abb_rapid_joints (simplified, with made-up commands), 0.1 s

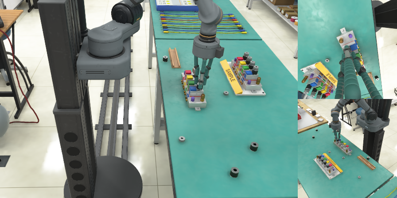R joints -57 85 32 112 -11 42 31, 452 -34 92, 0 0 -100, -94 -34 0, 24. Torso joints 803. Base. Camera 165 -1079 759, 5 81 -58, 100 -5 3
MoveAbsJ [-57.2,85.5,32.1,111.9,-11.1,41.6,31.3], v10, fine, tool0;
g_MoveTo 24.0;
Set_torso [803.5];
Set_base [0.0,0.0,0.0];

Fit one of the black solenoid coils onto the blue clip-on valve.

MoveAbsJ [-57.3,85.6,32.9,112.0,-10.8,40.6,31.6], v50, fine, tool0;
g_MoveTo 19.1;
Set_base [0.0,0.1,0.0];
